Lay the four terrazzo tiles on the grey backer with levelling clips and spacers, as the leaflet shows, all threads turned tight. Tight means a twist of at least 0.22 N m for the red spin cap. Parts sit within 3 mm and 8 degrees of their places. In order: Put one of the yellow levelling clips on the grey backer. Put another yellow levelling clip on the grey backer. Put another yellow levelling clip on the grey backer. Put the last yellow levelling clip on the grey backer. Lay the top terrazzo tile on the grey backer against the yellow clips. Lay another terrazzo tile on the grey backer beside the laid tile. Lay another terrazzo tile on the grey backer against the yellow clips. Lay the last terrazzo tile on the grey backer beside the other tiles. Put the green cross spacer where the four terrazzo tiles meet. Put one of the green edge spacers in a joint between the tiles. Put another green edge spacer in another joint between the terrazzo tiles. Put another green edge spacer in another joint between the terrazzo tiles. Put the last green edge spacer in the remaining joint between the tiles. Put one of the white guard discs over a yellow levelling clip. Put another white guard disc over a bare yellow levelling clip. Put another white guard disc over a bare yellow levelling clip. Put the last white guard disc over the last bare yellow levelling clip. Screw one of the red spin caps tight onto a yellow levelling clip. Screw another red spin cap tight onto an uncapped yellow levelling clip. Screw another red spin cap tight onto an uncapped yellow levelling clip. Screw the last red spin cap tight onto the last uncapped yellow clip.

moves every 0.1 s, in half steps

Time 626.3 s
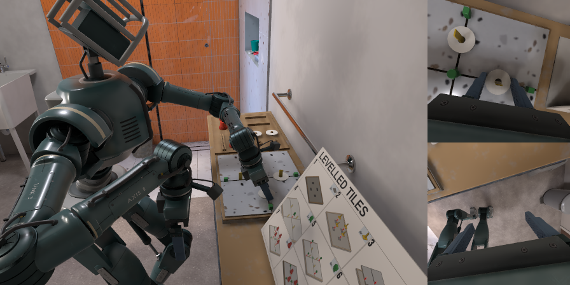C527 R475629379497600499501499400110e423585328 L537651449539592503506501400053e502600521

hold
hold
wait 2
L500500500500500500510
hold
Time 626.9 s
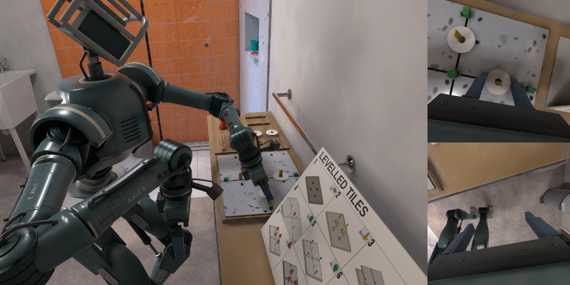C527 R474629379497600499501499400110e423585328 L537651449539592503506501400057e502600521

hold
hold
L500498500
L500482500
L500464500
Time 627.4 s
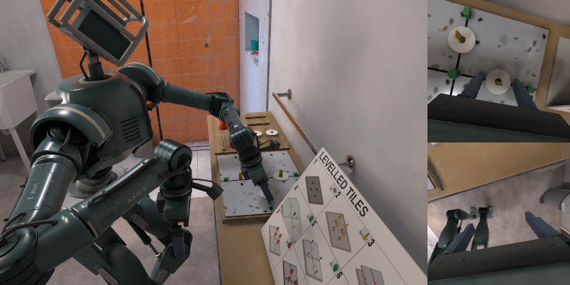C527 R475629379497600499501499400110e423585328 L537650449538592503506501400063e503600521

L501442506
L500434517499500502505
L502446543499498504500
L502472570500494507500
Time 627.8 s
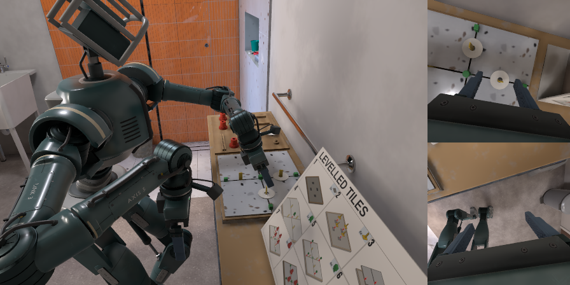C527 R474629379497600499501499400110e423585328 L537639451538592502506500400068e504595525

L504490591499492509500e489490578
L505498604498492510500
L504502608499494512500
L503504610499494512500
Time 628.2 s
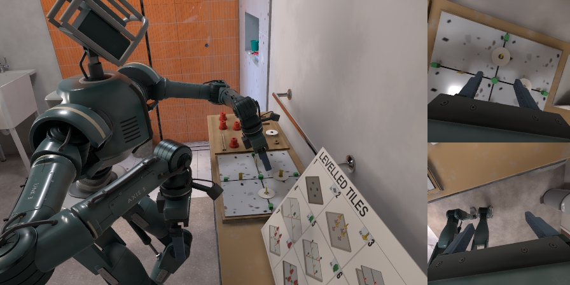C527 R474629379497600499501499400110e423585328 L538637474531595503512500401068e500594543

L503502610499492512500
L503502610498492510500
L504502608498492510500e456486577
L504502608499494512500e455482571
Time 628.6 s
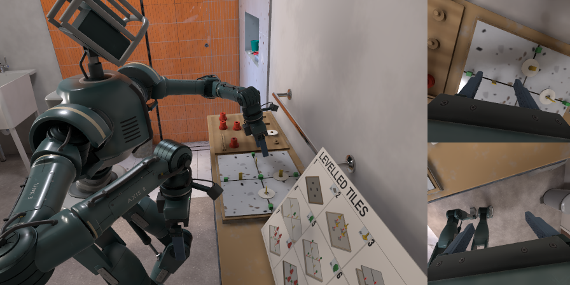C527 R475629379497600499501499400110e423585328 L538637497523597503517499401068e491593561

L504502608499494512500
L503502610499492512500
L503502610498492510500
L504500608498492510500
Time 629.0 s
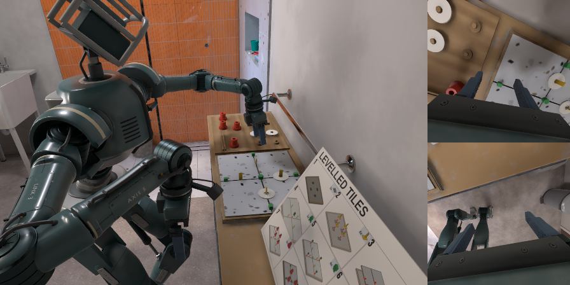C527 R474629379497600499501499400110e423585328 L539637517515599503521500402068e481590574

L504500608499492512500
L505502611500492510500
L503502610500494510500
L503502607498494510500
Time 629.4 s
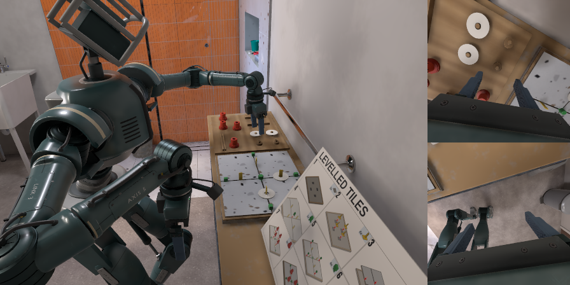C527 R474629379497600499501499400110e423585328 L540638542506600502527500404068e472587581

L504502598499494509500e478484517
L503504583500494507500
L503510558501496506500
L499520536501498506500
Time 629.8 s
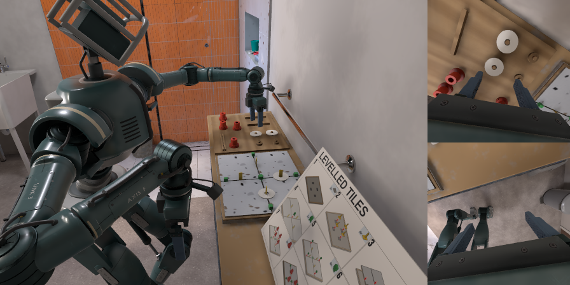C527 R474629379497600499501499400110e423585328 L540639560500600501531501405068e469585583

L500528517500498503500
L501528508
L500522503
L500514500
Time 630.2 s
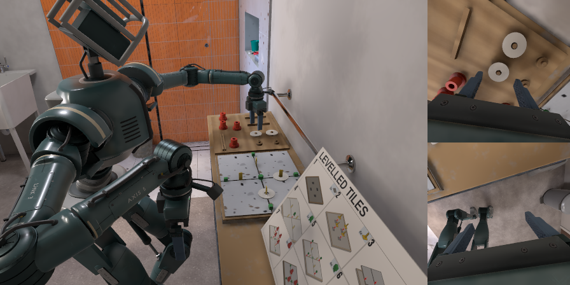C527 R474629379497600499501499400110e423585328 L540644562499600501532501405068e469587583

hold
hold
hold
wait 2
L502516501
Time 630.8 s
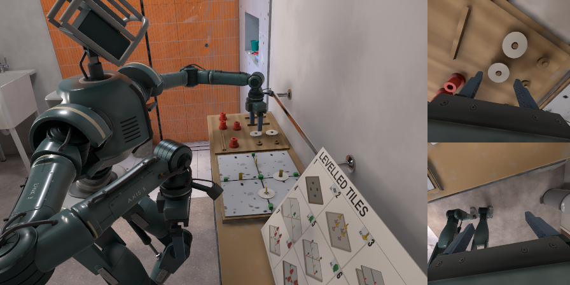C527 R474629379497600499501499400110e423585328 L540645562499600501532501405068e469587583

L502532501
L500538500
L498530499
L500520500
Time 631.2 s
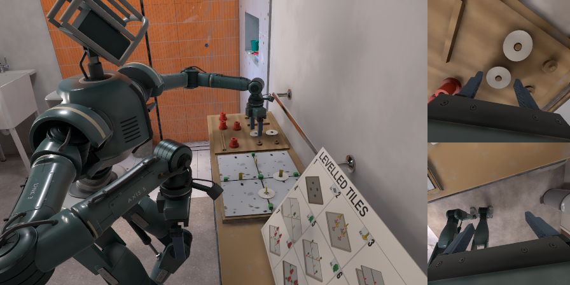C527 R474629379497600499501499400110e423585328 L540652562499600501532501405068e469589583

L500514500
hold
hold
L500500500500500500475
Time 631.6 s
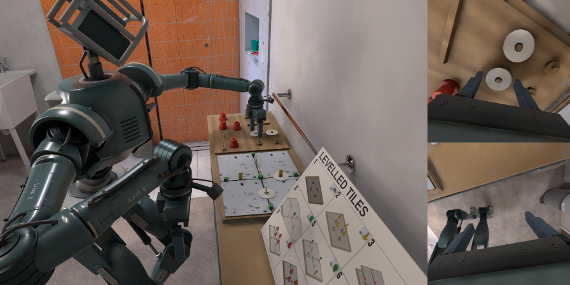C527 R474629379497600499501499400110e423585328 L540653562499600501532501405066e469589583

hold
hold
hold
L500496500
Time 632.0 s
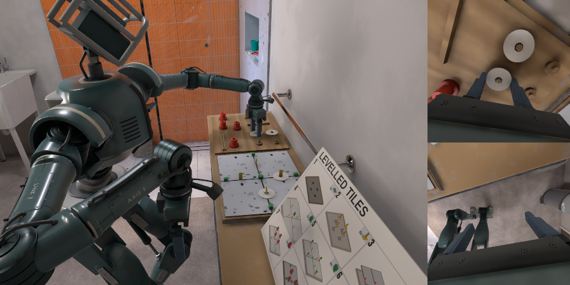C527 R474629379497600499501499400110e423585328 L540653562499600501531501405051e469589583

L500482500
L500464500
L499444494
L496434485
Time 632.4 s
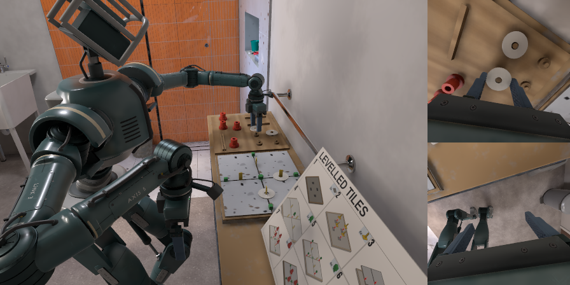C527 R474629379497600499501499400110e423585328 L540644562499600501532501405051e469588583

L489444463500492500500
L482466439500482500500
L477486415500478500500
L474498401499476502500e518500488
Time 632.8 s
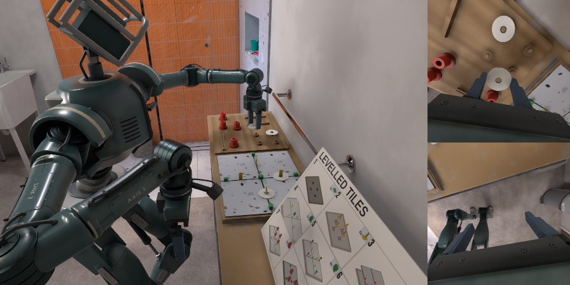C527 R474629379497600499501499400110e423585328 L536638548500600502543502410051e470587583

L472502394497474500500e524504483
L472502394497474500500
L472502394499474502500
L472502394500474500500
